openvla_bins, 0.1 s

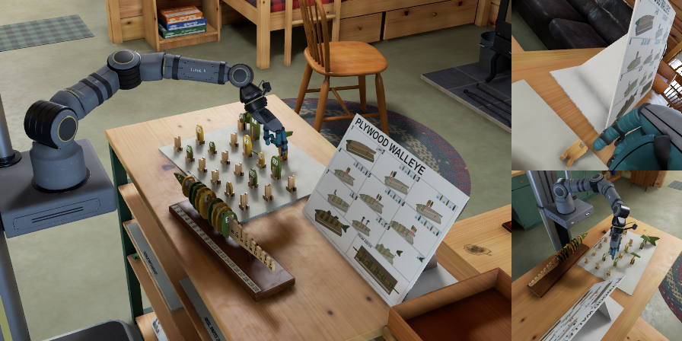R 55 -67 1865, 9 80 60, 64 41 -65, 35, tips 13 7 105, 13 72 106, 5 37 63. Base. Camera 1059, 0 -85 -53

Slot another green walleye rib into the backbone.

128 130 130 128 130 129 112 128 128 128 128 128 128 128 128 128 128 128 128
